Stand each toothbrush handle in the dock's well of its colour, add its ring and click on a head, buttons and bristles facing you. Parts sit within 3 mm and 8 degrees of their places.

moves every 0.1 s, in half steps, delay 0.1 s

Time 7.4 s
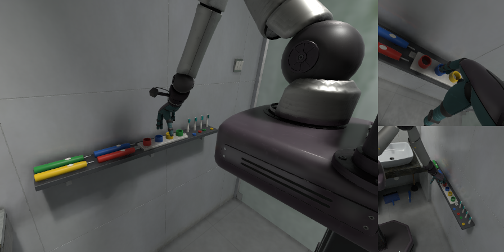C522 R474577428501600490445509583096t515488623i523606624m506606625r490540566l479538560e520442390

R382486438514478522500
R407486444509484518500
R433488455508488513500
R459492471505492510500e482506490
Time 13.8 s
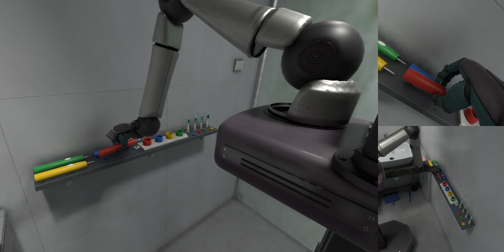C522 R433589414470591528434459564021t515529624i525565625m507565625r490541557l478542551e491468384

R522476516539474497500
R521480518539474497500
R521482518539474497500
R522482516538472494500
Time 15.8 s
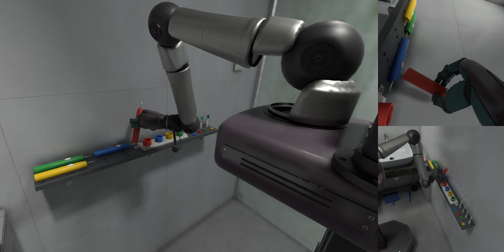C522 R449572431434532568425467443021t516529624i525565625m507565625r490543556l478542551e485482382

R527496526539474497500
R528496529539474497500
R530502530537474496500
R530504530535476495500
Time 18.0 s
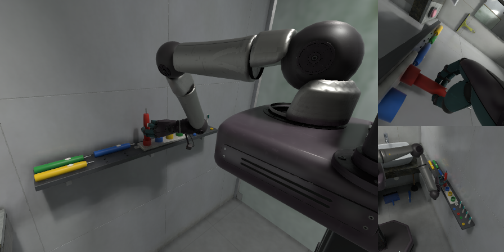C522 R457581440416510554446500416021t516529624i525565625m507565625r490543556l478542551e488504388

Rt502518494i498491497m499492497
Rt501506498i499497499m500497499
R503496499t500499500i500501500m500501500
R505494498t500497500i501503500m500503500
R515494486t500496500i500504500m500505500
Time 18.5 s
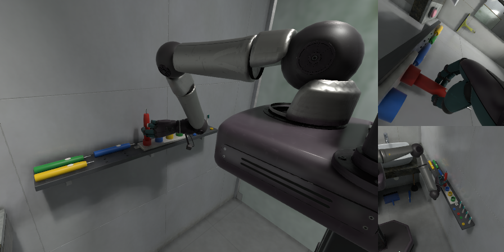C522 R457581440416510554446500416023t516528624i524566625m507566625r490543556l478542551e488504388

R529494472i500503500e506484508
R536496458493504502500m500501500r500499502l500499502e510472514
R535496455487510502500t499499500r500497504l500499503e517460523
R516498459475516504500i499501500m499500500r500498506l501497504
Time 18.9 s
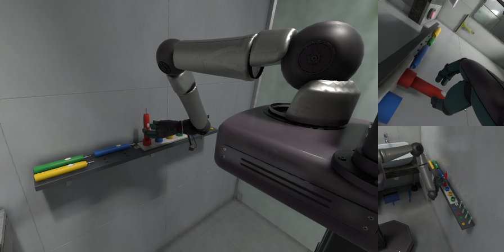C522 R460580436417510555445499416031t516524624i525570625m507571625r490543557l478541551e489501389

R499500468467522503500r500499504l501499505e534444535
R483504477462526506500e533452533
R476502485462526506500r500500502l500500503
R472500488462526506500r500500502
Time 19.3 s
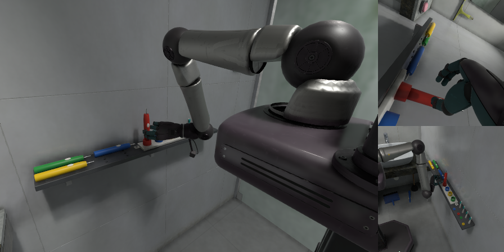C522 R461581431424518562435484425032t515524624i524571625m506570625r490540562l478539557e493493394

R470502488462526506500r500500502l500500502
R469502487460528505500r500500502l501500501
R470502488460528505500r500500502l501500501
R470502489462526506500
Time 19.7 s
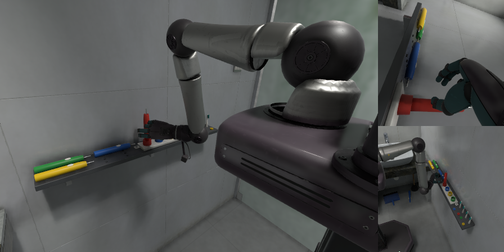C522 R456582429433530568426466442032t515524624i524571625m506570625r490540565l478539559e495488395

R470502489462526506500
R470502489462526506500
R470502489462528506500
R470500489462528506500
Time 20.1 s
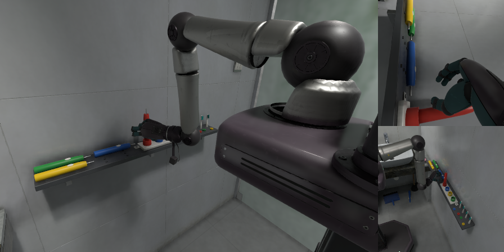C522 R451583427443545569419452465032t515523624i524571625m506570625r490540566l479539560e496484395

R470502489462528506500
R469500491462526506500
R469502491462526506500e497476490
R469502491460526505500
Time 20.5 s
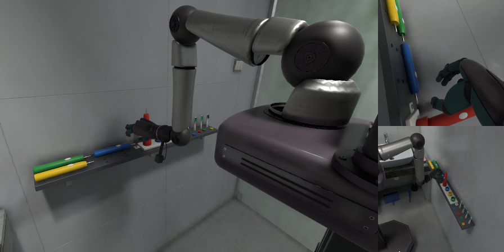C522 R446584426453558566418444490032t515523624i524571625m506570625r490540566l479539560e497480395

R467502491462528506500
R467500491462528506500
R467502491463528504500
R467502491463526504500
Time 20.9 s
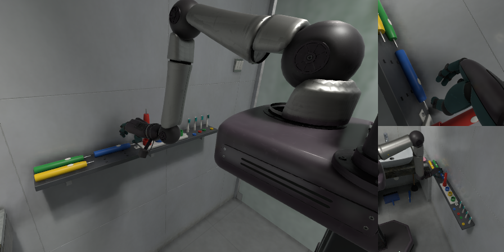C522 R440585424461571558420442517032t515523624i524571625m506570625r490540566l479539560e497477394

R465502490462526506500
R465504490462528506500
R465502492460528505500
R465502492460528505500
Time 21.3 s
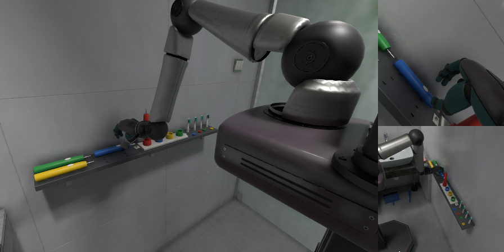C522 R434587422467582546427447543032t515523624i524571625m506570625r490540566l479539560e498474394

R465502492462526506500
R471502492468522506500
R477502494475518504500
R487500495484512503500
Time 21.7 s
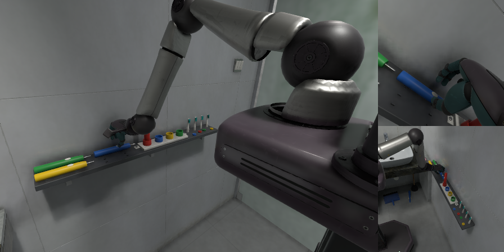C522 R427588420470590531437457565032t515523624i524571625m506570625r490540566l479539560e498473394

hold
hold
hold
hold
hold
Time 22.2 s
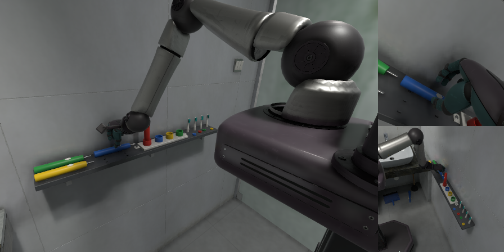C522 R425588419471592527441461571032t515523624i524571625m506570625r490540566l479539560e498473394

R504500501
R506500502
hold
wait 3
R499514504t500502500i500499500m500499500
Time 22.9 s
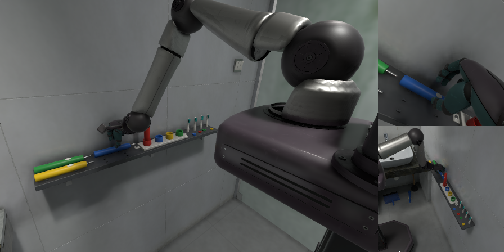C522 R426588420471592527441461571032t515523624i524571625m506570625r490540566l479539560e498473394

R495530509t500507499i500497499m500497499r500500498l500500498
R492544512t500502500i500499500m500499500r501500500l500500499
R491544514t500506499i500497500m500497499r500500499l500500499
R492538512500500500500t500497501i500500501m500500501r500500501l500500501
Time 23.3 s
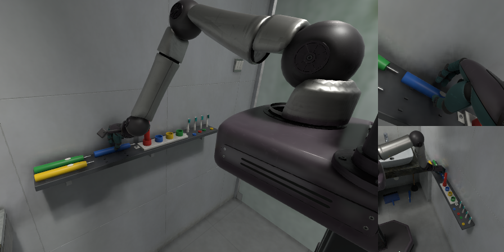C522 R424594421471592527441461571026t515527624i524569625m506569625r490540565l479539558e497477394

R494530511
R498518506
hold
hold
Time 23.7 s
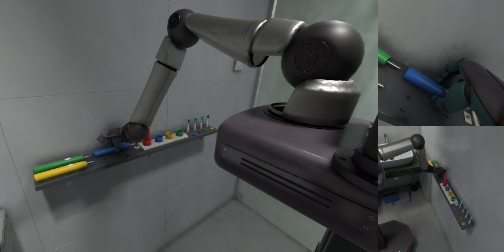C522 R423598423471592527441461571027t515526624i524569626m506569626r490540566l478539559e496483395

Rt500504500i500494500m500494500
hold
Rt500504500i500494499m500499499
Rt500505499i500497499m500497498
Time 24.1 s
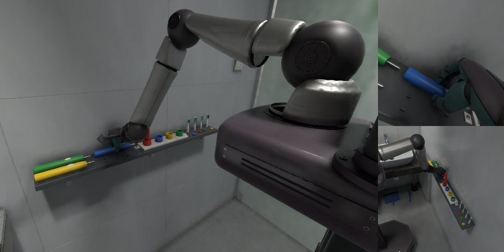C522 R423598423471592527441461571023t516528624i524566626m506566626r490540566l478539559e496483395

Rt501514496i499493498m500493497r500500498l501500498
Rt502522492i498488496m500488496r500500497
Rt502523492i498487496r500500497l501500497
Ri498486496m499487495r500500497
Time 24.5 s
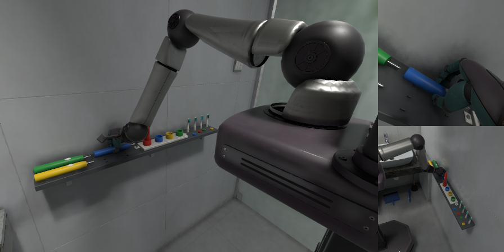C522 R423599423471592527441461571021t516530624i524565626m507565625r490540564l479539558e495483395

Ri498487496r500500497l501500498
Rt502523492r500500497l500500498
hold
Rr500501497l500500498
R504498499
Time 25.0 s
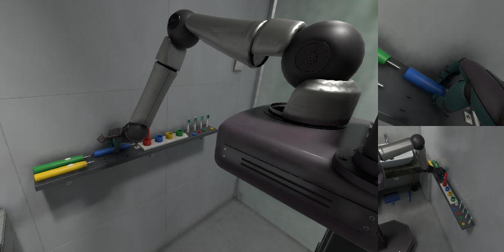C522 R423599423471592527441461571020t515530624i524565626m506565625r490540560l479539554e495483395

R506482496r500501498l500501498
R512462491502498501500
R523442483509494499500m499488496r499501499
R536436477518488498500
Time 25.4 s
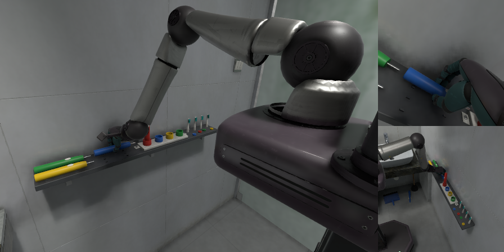C522 R424595422471592527441460570016t516532623i523563625m506563625r490541557l479540552e496481394

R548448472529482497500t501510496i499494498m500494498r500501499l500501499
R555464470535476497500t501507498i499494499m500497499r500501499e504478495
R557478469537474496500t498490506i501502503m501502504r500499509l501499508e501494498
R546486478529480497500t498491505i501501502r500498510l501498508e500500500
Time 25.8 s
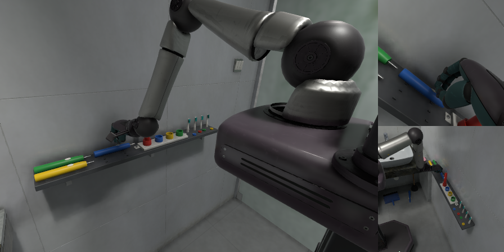C522 R431587418469587539433451555000t516547620i522556624m506553622r490542557l478541552e497473393

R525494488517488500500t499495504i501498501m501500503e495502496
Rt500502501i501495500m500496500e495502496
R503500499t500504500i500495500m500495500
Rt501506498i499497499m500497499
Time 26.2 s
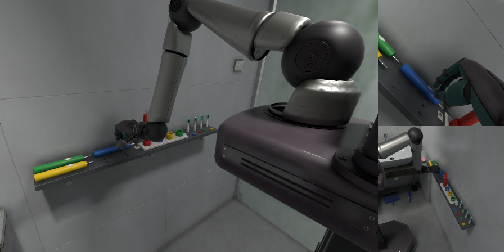C522 R436585416466583545429446545000t515541624i524554626m506553625r490540566l479539559e497472392

R502498501t501509497i499496498m499496498r500500498l500500499
R497500503494504500500t501503498i500501499m500501498r500500499
R487502508487508500500t500490500i501509500m500511500l500501500
R476506513479514499500t500482501i500512501m500515501r500500501l500500501
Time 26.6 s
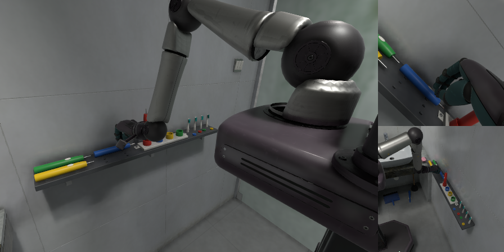C522 R435586416467583544429447547000t515543623i524553625m506553624r490540565l479539559e497472392

R469508517473518499500t500483501i500515501m500515501
R464508519469520498500
R464508519468518500500t500496500
R469506515475516500500
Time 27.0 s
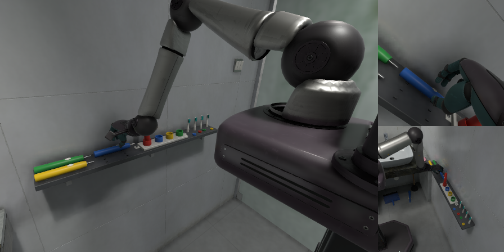C522 R429588419472590533434456562028t515525624i524569626m506569625r490540566l479539560e497472393

R479504512481512500500
hold
R497498501494502500500
hold
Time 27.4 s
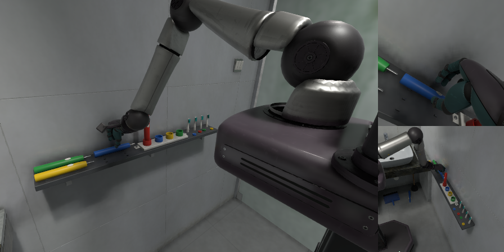C522 R425589420474593525439464570030t515524624i524570626m506570625r490540566l479539560e497472393

hold
hold
R498516506i500499500m500499500
R494532511
R493544514
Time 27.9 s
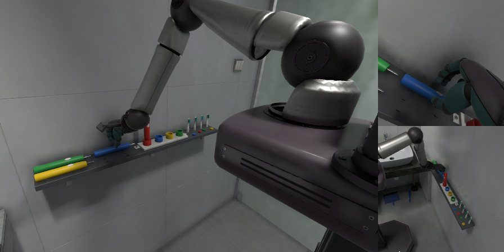C522 R425589420474593524439464570030t515524624i524569626m506570625r490540566l479539560e498472393

R491542514
R494536511
R495530507
R498518506m500501500
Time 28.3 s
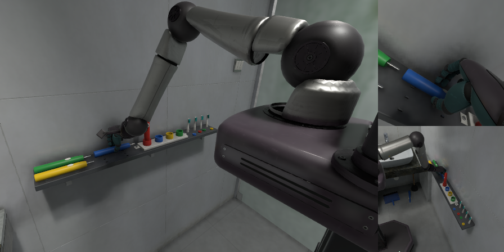C522 R423597423474593524438465570029t515524624i524569626m506568625r490540566l479539560e496479394

hold
hold
Rm500502500
Rm500503501
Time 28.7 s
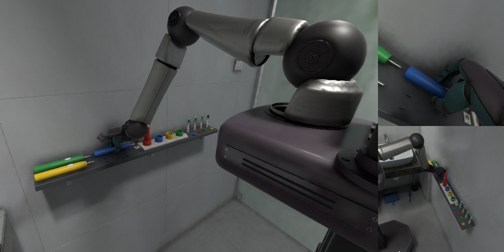C522 R423598423473593525439464570028t515525624i524569626m506567625r490540566l479539560e495482394

Rt500504501i500494500m500501501
Rt500504500m500501500
Rt500504500i500499500
Rt500501500i500496499m500499500
Rt500509498i499492498m500495499r500500499l500500499
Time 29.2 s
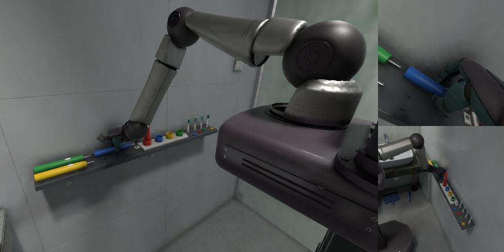C522 R423598423473593525439463570024t516528624i524567626m506567625r490540566l479539560e495482394

Rt501518494i498487496m500491497r500500497l501500497
Rt502525491i498486495m499490495
Rm499490496r500500497l501501497
Rr500500497
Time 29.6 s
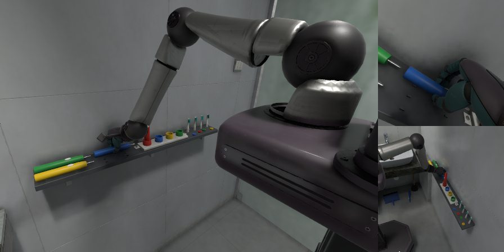C522 R423599423473593525439463570020t515529624i524565625m506565625r490540563l479539557e495482394

Rr500500497l500500498
Rr500500497l500500498
hold
R501502503t502523492i498486496r500501497l500501498
R503494499498500499500
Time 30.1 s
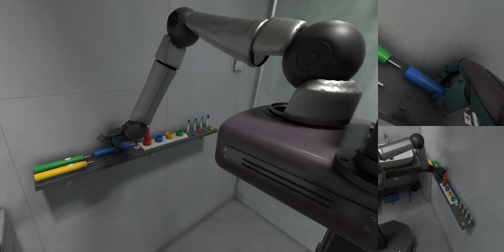C522 R423599423473593525439463570020t515529624i524565625m506565625r490540559l479540554e495482394

R505484498
R506476496500500500500r500501499l500501498
R508470494
hold
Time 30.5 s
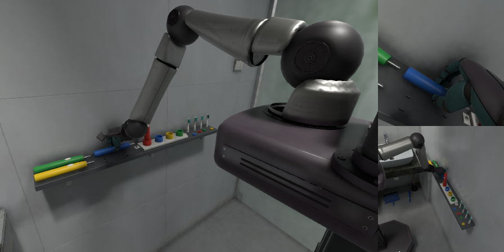C522 R423597423473593525439463570020t515529624i524565626m506565625r490541557l479541552e495480394

Rr499501499
R503494499
hold
hold
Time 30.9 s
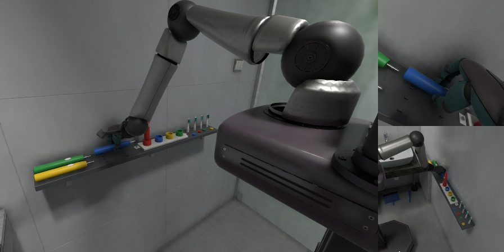C522 R424595422473593525439463570020t515529624i524565626m506565625r490542556l478542551e496478393

R503498499
hold
R505490498
R511474493502498501500
R522460486508494501500
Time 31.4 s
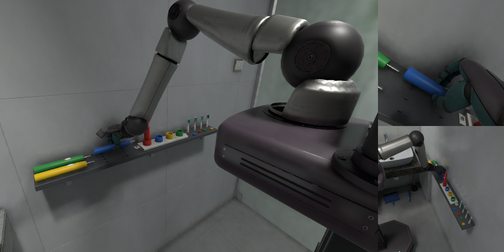C522 R424594422473593525439463570020t515529624i524565626m506565625r490542556l478542551e496477393

R534456480518486502500e516468503
R547462476528478504500
R552468474532472505500
R554476472534470506500
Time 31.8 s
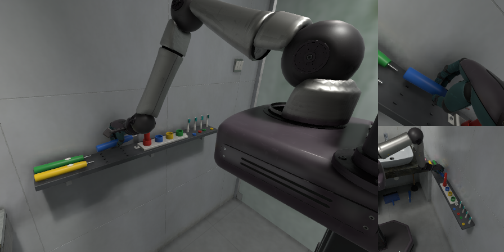C522 R429587419470589533433455559020t515529624i524565626m506565625r490542556l478542551e498472393

R554478472534470506500
R552480474535470504500
R553482476535470504500
R552482480537472504500
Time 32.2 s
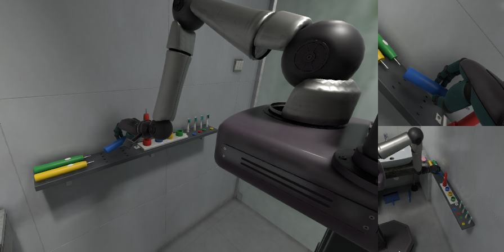C522 R438583415460580545426443536020t515529624i524565626m506565625r490542556l478542551e499471394

R552484484537472504500
R548484489535470504500
R546484495535470504500
R546484501534470506500
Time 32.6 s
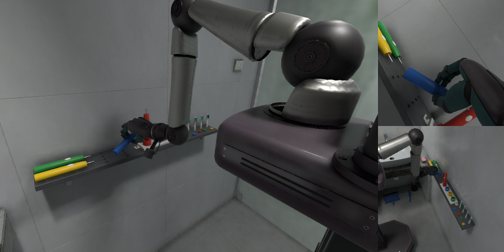C522 R446580412450569553423437509020t515529624i524565626m506565625r490542556l478542551e498473394

R544484507536470506500
R544486513535470504500
R541488516535470504500
R539488522535472504500
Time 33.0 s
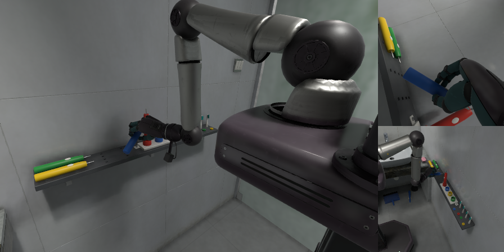C522 R452577413439556556425436482020t515529624i524565626m506565625r490542556l478542551e498477395

R538490526536472506500
R536488532536472506500
R534488535537470504500e511526517
R533490539535470504500e528516529
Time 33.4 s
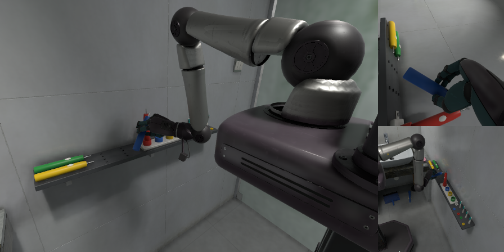C522 R458574418428542555433441456020t515529624i524565626m506565625r490542556l478542551e498481396

R534490542535470504500e552514546
R533492545535470504500e564510552
R532492547537470504500e571508552
R528492548537470504500e570510548
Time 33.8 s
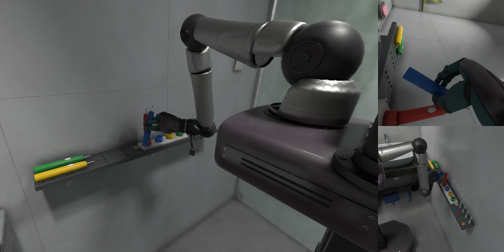C522 R463573425417529548444452433020t515529624i524565626m506565625r490542556l478542551e505484403

R527494550535470504500e568510543
R525494551535472504500e567510538
R522496552535472504500e562518534
R519498553537470504500e557526531
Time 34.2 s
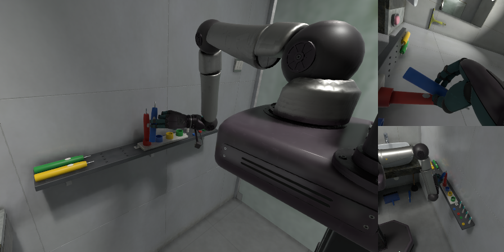C522 R467571434409518538458467415020t515529624i524565626m506565625r490542556l478542551e517485410

R518500557535470504500e550532526
R515502560535472504500e537544521
R512506563535472504500
R507506558531474502500t503523492r500501500
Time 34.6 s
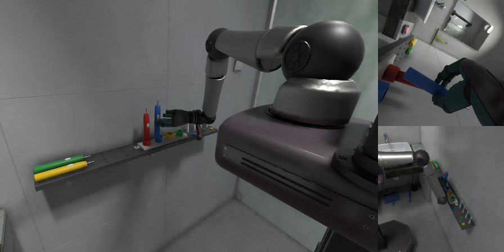C522 R470571443403509524475485404020t515529624i524565626m506565625r490542556l478542551e526490415

R502506547527480503500
R500502530516488502500
R501502515510494501500
hold
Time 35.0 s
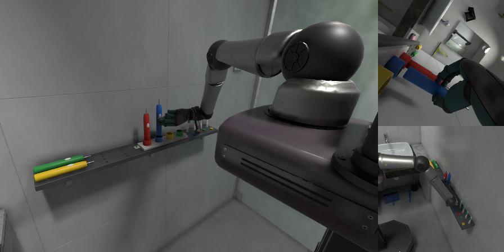C522 R470572451401505513487499401020t516529624i524565626m506565625r490543556l478542551e528498416

hold
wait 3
R499498496
R498498495
hold
